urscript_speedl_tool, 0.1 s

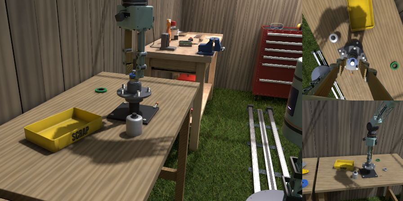R -58 274 1035, 0 100 0, -65 0 76, 54. Base. Camera 460, 1 36 93, 100 -3 0

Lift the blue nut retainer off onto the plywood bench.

speedl(in_tool([0.001, 0.001, 0.004, 0.00, 0.00, 0.00]), a=5)
rq_move(234)
set_base([0.000, 0.000, 0.00])
